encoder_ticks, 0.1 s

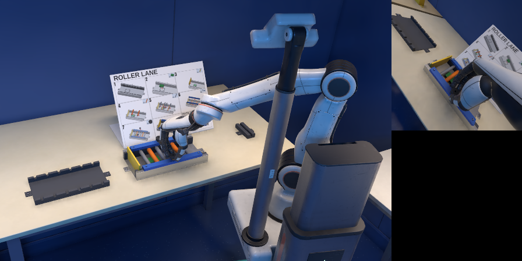R joints -63 -16 137 -41 31 42, 295 386 75, 1 2 -100, 78 63 2, 18, tips 21 44 176, 34 83 178, 8 84 177, -14 61 79, -31 59 72. Torso joints 421. Base. Camera -1006 612 1054, 81 -19 -55, -18 -98 7
1332,1869,3606,1585,2400,2522,18,21,44,176,34,83,178,8,84,177,-14,61,79,-31,59,72,421,0,0,2048

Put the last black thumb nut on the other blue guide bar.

1281,1890,3590,1442,2505,2732,4,22,59,172,33,78,176,8,76,174,-15,61,80,-30,59,72,421,0,0,2048
